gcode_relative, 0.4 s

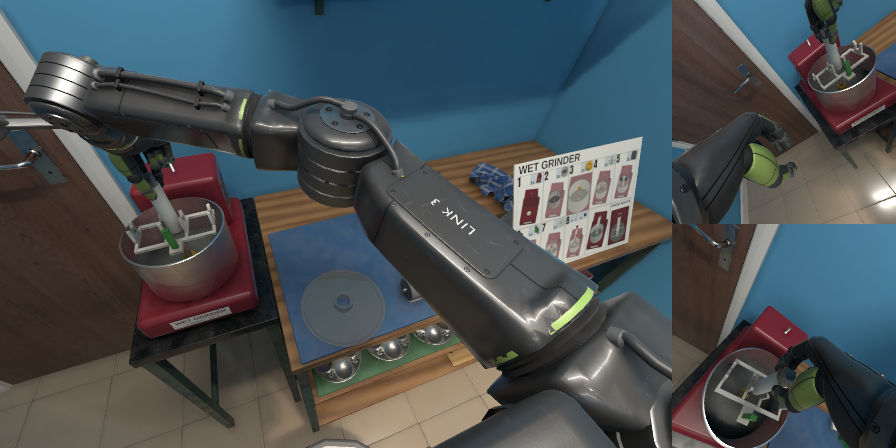R 594 140 313, -1 1 -100, 100 -3 -1, 18, tips 16 30 124, 25 63 125, 6 64 124, -10 43 56, -22 42 51. L 381 357 324, -1 -1 -100, -100 1 1, 21, tips 15 -29 125, 24 -64 125, 6 -65 125, -10 -40 66, -22 -39 59. Base. Head -21 45. Camera 99 -25 627, 66 -25 -71, -35 -94 0

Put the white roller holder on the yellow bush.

T1 G91 G1 X-1.9 Y1.4 Z-19.1 A0.4 B-0.1 C-1.2 S3.3
T2 G91 G1 X0.0 Y0.0 Z0.0 A0.0 B0.0 C0.0 S20.6
